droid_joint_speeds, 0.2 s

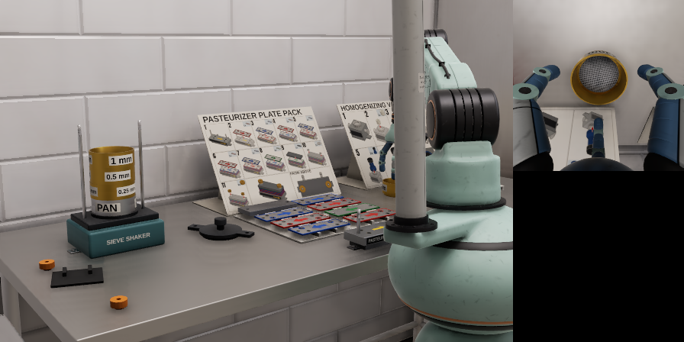R joints 39 61 52 3 64 -100, 517 -427 74, -1 1 -100, 50 86 0, 123, tips 0 -69 147, 61 35 147, -60 35 147. Torso joints 317. Base. Camera -772 1049 460, 80 -57 -20, -59 -81 0

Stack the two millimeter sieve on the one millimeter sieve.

[-0.01, 0.20, 0.00, 0.00, -0.20, 0.00, 0.25, 0.000, 0.016, 0.000, -0.038, -0.022, -0.001, 0.041, -0.023, -0.001, 0.000, 0.000, 0.000, 0.00]
